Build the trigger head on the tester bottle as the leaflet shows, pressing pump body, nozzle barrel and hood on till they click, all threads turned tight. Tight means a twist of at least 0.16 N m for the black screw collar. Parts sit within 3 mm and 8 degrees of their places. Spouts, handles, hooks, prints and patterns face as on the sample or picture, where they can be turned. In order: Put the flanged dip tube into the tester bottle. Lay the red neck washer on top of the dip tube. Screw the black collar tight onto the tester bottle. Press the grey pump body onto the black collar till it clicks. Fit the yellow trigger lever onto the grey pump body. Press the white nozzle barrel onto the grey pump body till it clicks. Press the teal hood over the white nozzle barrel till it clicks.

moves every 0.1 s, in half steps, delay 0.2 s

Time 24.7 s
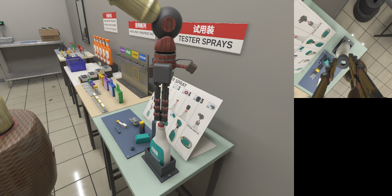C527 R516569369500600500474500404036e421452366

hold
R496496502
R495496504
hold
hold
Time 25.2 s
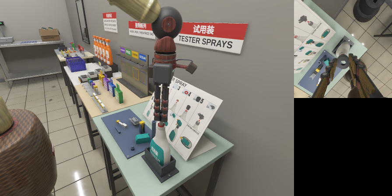C527 R516569369500600500474500404036e421453366

R496496500
hold
R496502500
R496512502
R496520502
R498522501
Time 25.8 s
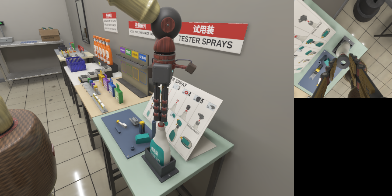C527 R516570369500600500474500404036e421452366

R498522501
R496524500
R496524500
R498520501
R498514501
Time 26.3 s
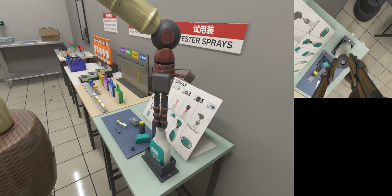C527 R516577369500600500474500404036e424455366

hold
hold
hold
R496500500500524500500
R496500500500550500500
R496500502500574500500
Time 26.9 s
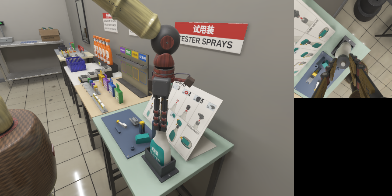C527 R516580369500600500474500404036e425456366

R496500502500594500500
R496500502500602500500
R496500502502604499500
R496500502502606499500
R496500502500606500500
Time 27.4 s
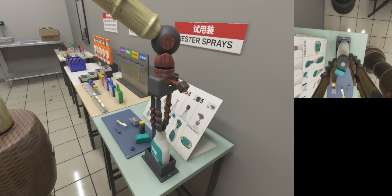C527 R516580369500600500418500443036e425456366

R496500502500604500500
R496500502500604500500
R496500502500604500500
R496500502500604500500
R496500502502606499500
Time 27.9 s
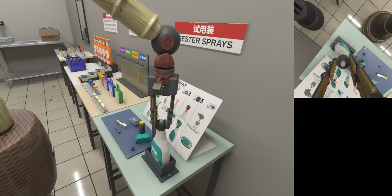C527 R516580369500600500406500534036e425456366

R496500502502606499500
R496500502500604500500
R496500502500604500500
R496500502502606499500
R496500502502606499500
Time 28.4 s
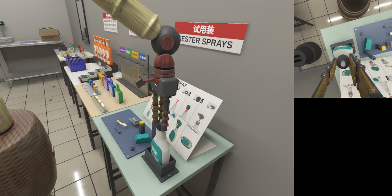C527 R516580369500600500474500597036e425457366

R496500502502604499500
R496500502502604499500
R496500502502604499500
R496500502502606499500
R496500502502606499500
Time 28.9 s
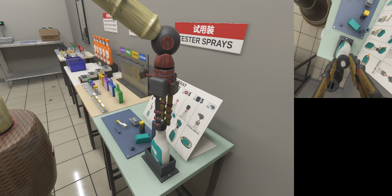C527 R516580369500600500564500577036e425457366

R496500502502604499500
R496500502502604499500
R498500501502606499500
R498500501501606497500
R496500502499604498500
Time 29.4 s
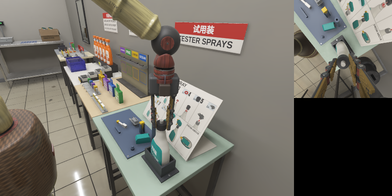C527 R516580369499600500600501492036e425457366

R496500502500602500500
R497500499502596499514
R497500499502574499500
R496500500500550500500
R496500502500526500500
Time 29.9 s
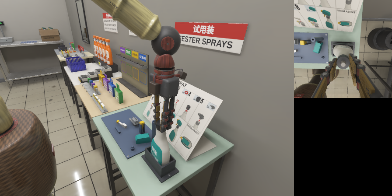C527 R516580369500600500553500415036e425457366

hold
Re508494503
hold
hold
hold
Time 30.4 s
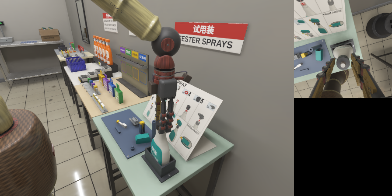C527 R516581369500600500532501405050e426456366

R496498500500476500500
R496498500499448498500
R498496501499424498500
R498494501500406500500
R496496502500396500500
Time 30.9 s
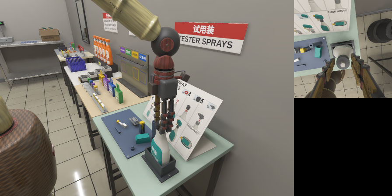C527 R516581369500600500549500413050e426456366

R496496500500394500500
R496496500500394500500
R498496501500394500500
R498496501500394500500
R498496501500394500500
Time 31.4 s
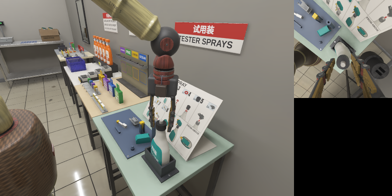C527 R516581369500600500599500487050e425456366

R497496499500396500500
R496496500500396500500
R496496502499394498500
R498496501499394498500
R498496501500394500500
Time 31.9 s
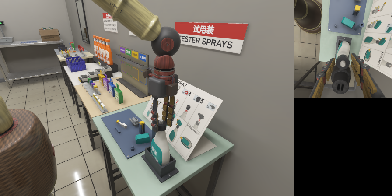C527 R516581369499600500566500575050e426456366

R497496499500394500500
R497496499500394500500
R496496502500396500500
R496496502500396500500
R496496502500394500500
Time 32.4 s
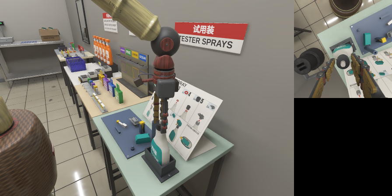C527 R516581369500600500474500597050e425456366

R498496501499394498500
R498496501499394498500
R496496500500394500500
R496496500500394500500
R498496501500396500500
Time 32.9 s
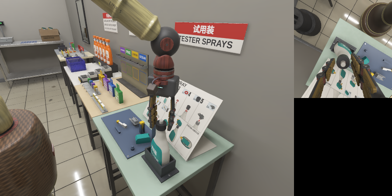C527 R516581369500600500406500533050e425456366

R498496501500396500500
R498496501500396500500
R496496502500402500479
R496496502499424498500
R496496500501450497500
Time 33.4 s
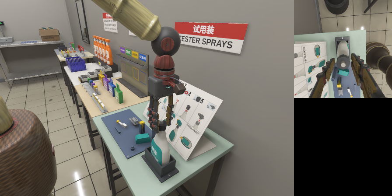C527 R516581369499600500420500440050e426456366

R497494499502476499500
R497496499
hold
hold
hold
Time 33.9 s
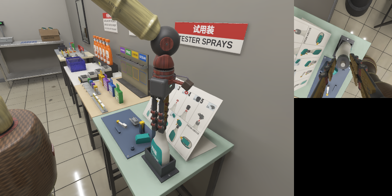C527 R516581369500600501450501413038e425456366

hold
R496496502500522500492
R496496502500550500500
R496496502500576500500
R496498502500594500500
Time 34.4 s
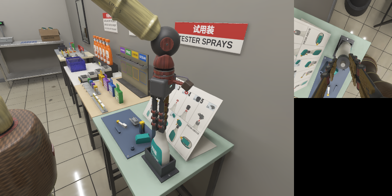C527 R516581369500600501445501417036e425456366

R496498502500602500500
R498498501500604500500
R498498501501604502500
R498498501501604502500
R496498500500604500500
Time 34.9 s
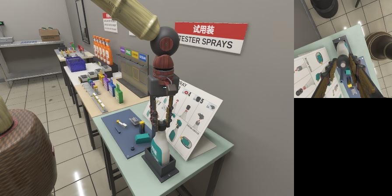C527 R516581369500600500401500485036e425456366

R496498500500604500500
R496498502502604499500
R498498501502604499500
R498498501502604499500
R498496501502604499500
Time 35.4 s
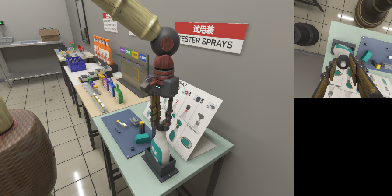C527 R516581369500600500431500573036e425456366

R498498501502604499500
R498498501502604499500
R496498502502604499500
R496498502502604499500
R498498501501604497500
